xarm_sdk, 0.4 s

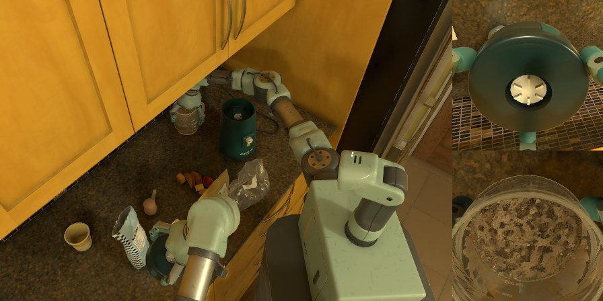R 428 -730 988, 18 -11 -98, -87 -47 -11, 102, tips 0 -59 147, 50 28 147, -53 30 147. L 428 -11 1279, 41 -11 -91, 21 98 -2, 97, tips 0 57 147, 48 -28 146, -49 -28 146. Base. Camera 332 348 2105, -4 -62 -78, -100 5 1
right.set_servo_cartesian([428.3, -730.0, 988.4, -173.8, -10.6, -62.7])
right.set_gripper_position(611)
right.move_thumb(0.0, -58.8, 146.6)
right.move_index(50.2, 28.2, 146.6)
right.move_middle(-52.9, 29.9, 146.7)
left.set_servo_cartesian([428.3, -11.1, 1278.5, -178.6, 25.1, 168.2])
left.set_gripper_position(581)
left.move_thumb(0.0, 57.4, 146.8)
left.move_index(48.4, -28.1, 146.4)
left.move_middle(-48.9, -28.1, 146.3)
base.move(0.0, 0.0, 0.0)

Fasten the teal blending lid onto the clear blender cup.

right.set_servo_cartesian([428.8, -731.1, 1004.4, -173.7, -10.8, -62.7])
right.set_gripper_position(521)
right.move_thumb(0.0, -30.4, 143.6)
right.move_index(10.8, 6.2, 137.6)
right.move_middle(-13.1, 9.6, 139.7)
left.set_servo_cartesian([428.4, -11.5, 1278.8, -178.6, 25.0, 168.2])
left.set_gripper_position(494)
left.move_thumb(-1.0, 27.5, 143.4)
left.move_index(10.5, -7.7, 136.4)
left.move_middle(-10.6, -5.6, 136.3)
